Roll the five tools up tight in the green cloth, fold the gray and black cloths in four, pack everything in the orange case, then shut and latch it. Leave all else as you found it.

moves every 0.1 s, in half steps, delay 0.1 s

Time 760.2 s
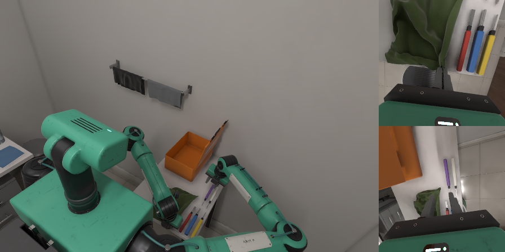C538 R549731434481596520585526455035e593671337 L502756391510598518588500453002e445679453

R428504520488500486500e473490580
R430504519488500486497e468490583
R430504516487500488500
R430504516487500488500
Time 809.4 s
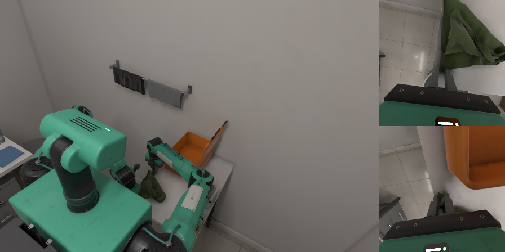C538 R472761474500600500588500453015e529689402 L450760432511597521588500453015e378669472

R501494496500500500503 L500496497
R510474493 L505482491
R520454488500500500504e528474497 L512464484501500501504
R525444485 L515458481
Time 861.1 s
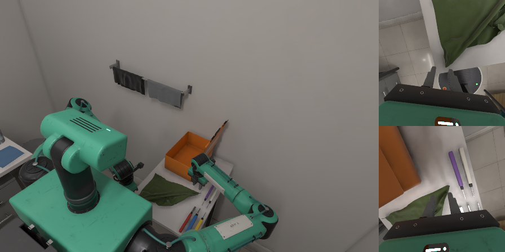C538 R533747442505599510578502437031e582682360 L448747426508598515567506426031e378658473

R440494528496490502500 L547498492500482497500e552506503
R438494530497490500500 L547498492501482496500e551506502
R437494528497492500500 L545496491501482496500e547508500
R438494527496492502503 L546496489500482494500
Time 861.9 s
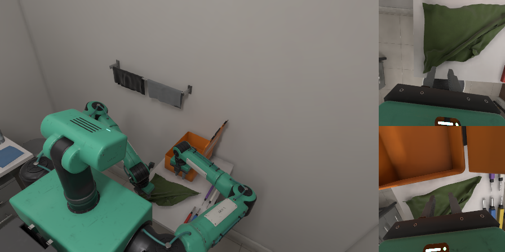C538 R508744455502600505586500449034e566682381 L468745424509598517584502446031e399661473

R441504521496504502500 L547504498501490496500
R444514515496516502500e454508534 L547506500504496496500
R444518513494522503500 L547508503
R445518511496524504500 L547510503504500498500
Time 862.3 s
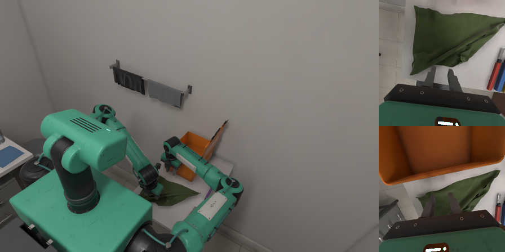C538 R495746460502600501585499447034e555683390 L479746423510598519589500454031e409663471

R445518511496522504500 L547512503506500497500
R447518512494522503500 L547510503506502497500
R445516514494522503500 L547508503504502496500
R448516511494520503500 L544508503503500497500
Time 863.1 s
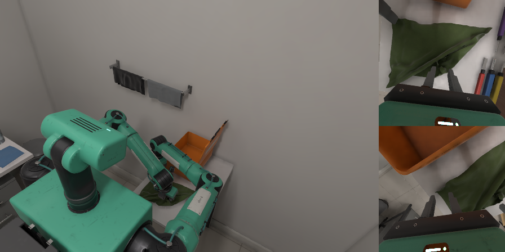C538 R476753465497600494566498425034e538690399 L495750425512596524588500453031e422667467

hold
R500498500
R501502499500500500497 L500502500
R504508496501498499500 L499508504
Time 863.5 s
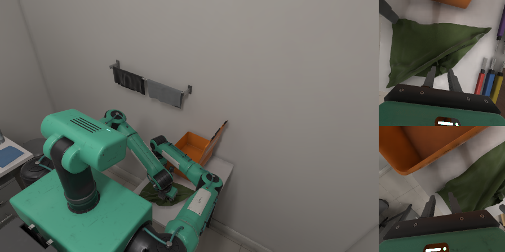C538 R476753466497600494566498425034e538690399 L495750425513596524588500453031e421667467

R507514493 L499514507
R507516493504500498500 L499516507
R506516494e504504496 L500514506
R501516496e499504499 L500512503
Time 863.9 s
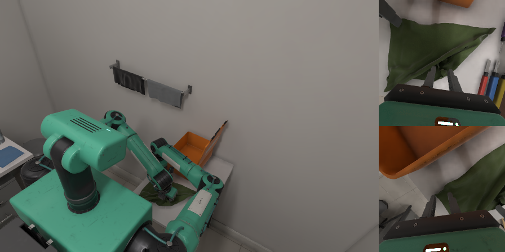C538 R477756465498600496567498426031e539691397 L495753427513596524588500453031e421668467

R500514497e496508499 L500514500
R500514497e496508499 L499514499
R501514499 L499514499500502500500
R500514497 L500514497
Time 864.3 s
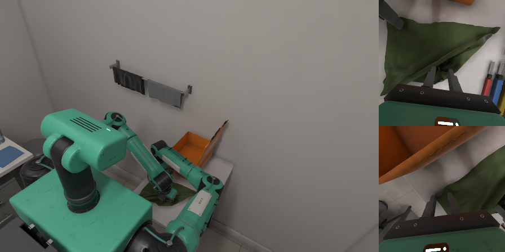C538 R477760464498600496567499426031e539692397 L495757428513596524588500453031e421670467

R500510497 L500510497
R499504499 L499504499
hold
hold
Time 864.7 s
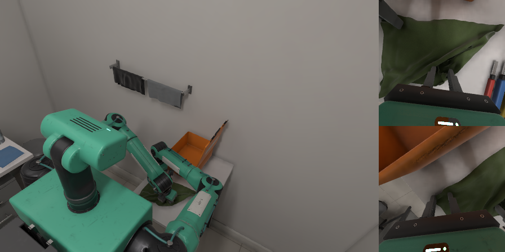C538 R477762464498600496567499426031e538693397 L495759427513596524588500453031e421672467

hold
R500498497500498500497 L500498497500500500495
R500498497500498500509
L500498497500500500495
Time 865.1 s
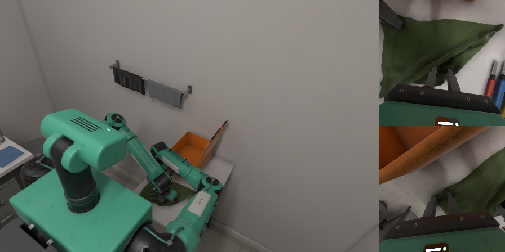C538 R477762464498600496567499426028e538693397 L495759427513596524588500453026e421672467

hold
L500498500500500500495
hold
L499498499501500499495
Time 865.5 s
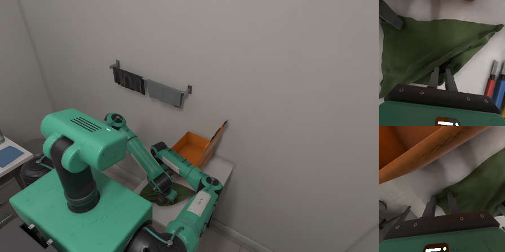C538 R477762464498600496567499426030e538693397 L495759428513596524588500453016e420672467

L500498497
L500500497500500500497
hold
L500498497501500501497
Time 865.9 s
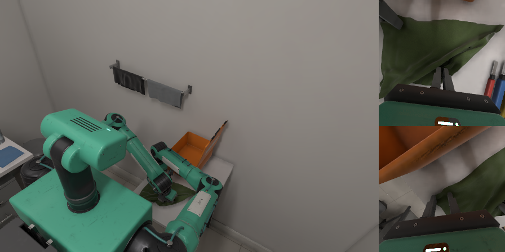C538 R477762464498600496567499426030e538693397 L495759428513596524588500453006e420672467

hold
hold
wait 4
R500500497
R500502497
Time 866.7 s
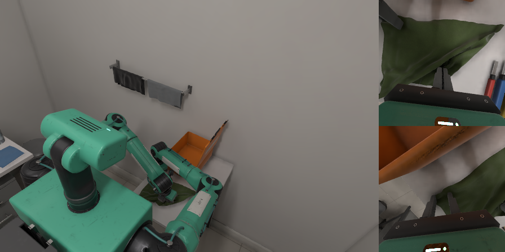C538 R477762464498600496567499426030e538693397 L495759427513596525588500453002e421672467

R500504497
hold
R499502499
R500502500
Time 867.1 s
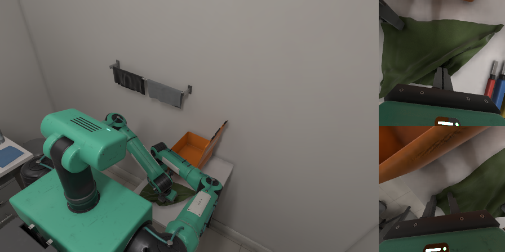C538 R477763464498600496567499426030e538694397 L495759427513596525588500453002e421672467

R500504497
R500504497
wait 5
R500502497
R500502497500502500495
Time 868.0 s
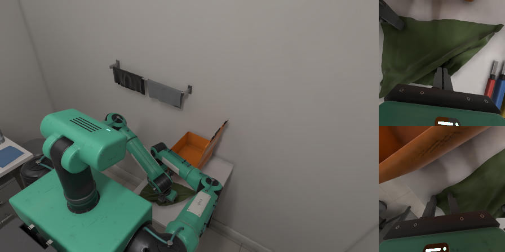C538 R477763464498600497567499426030e538694397 L495759427513596525588500453002e421672467

hold
hold
hold
R500502497500500500497
hold
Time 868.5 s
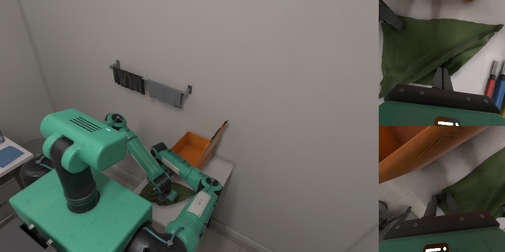C538 R477763464498600497567499426025e538694396 L495759427513596525588500453002e421672467

hold
hold
R500504497500500500495
hold
R500502497
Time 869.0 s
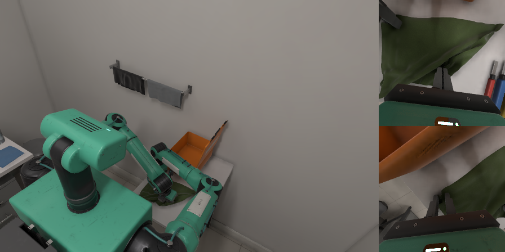C538 R477763464498600497567499426017e538694396 L495759427513596525588500453002e421672467

hold
R500502497499500499496
hold
hold
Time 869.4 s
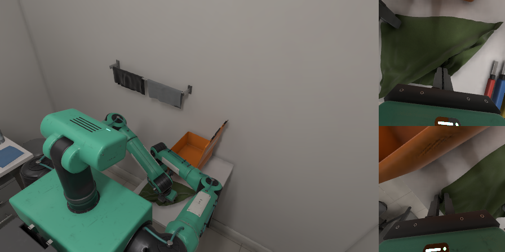C538 R477763464499600497567499426013e538694397 L495759427513596525588500453002e421672467

hold
R500504497499500501497
R500502497499500501506
R501502496500500500490
hold
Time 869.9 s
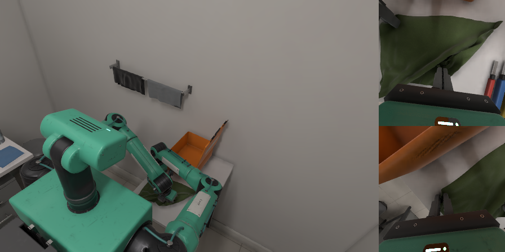C538 R477763464498600496567499426009e538694397 L495759427513596525588500453002e421672467

hold
R501504499
hold
R500502497500500500504
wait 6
R500500500 L500488494
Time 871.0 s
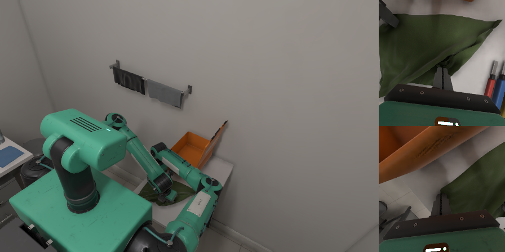C538 R477763464498600497567499426002e538694397 L495759427513596525588500453002e421672467

R500496503 L501478490499498499500
R500494503 L504476487
R500490503 L504476487
R500490503 L504476487
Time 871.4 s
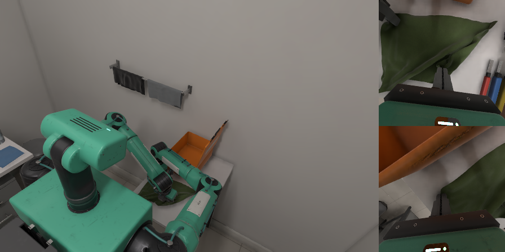C538 R477763465498600497567499426002e538694397 L496755426513596524588500453002e421670467

R497490503 L504476484
R497494503503498500500 L505486477
R499496504504498498500 L508494472
R500498506504500498500 L509498467
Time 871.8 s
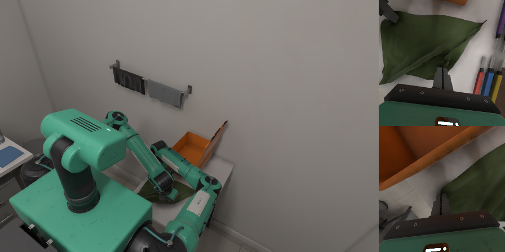C538 R477761466498600497567499426002e537693397 L497751423513596524588500453002e424668466

R499498504504502498500 L509498467
R499498504506500497500 L509498467
R497498506 L509498467
R497498506504500498500 L509500467
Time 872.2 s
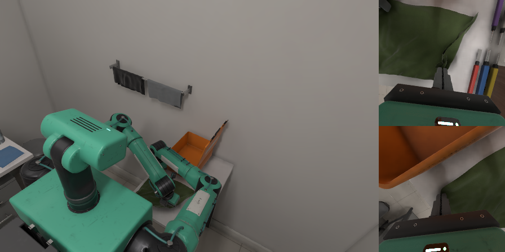C538 R477761468500600501567501426002e537693398 L499751416513596524588500453002e429669464

R497498506504500498500 L509500467
R499498504506500497500 L509498467
R499498504 L509498470
L505498480
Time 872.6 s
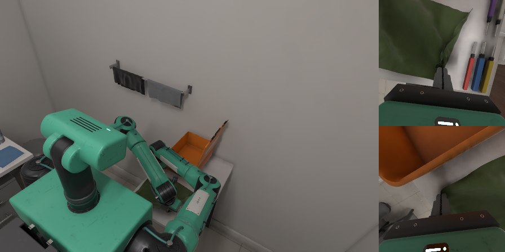C538 R476761469502600504567502426002e536693398 L501751409513596524588500453002e435671461

hold
hold
hold
hold
hold
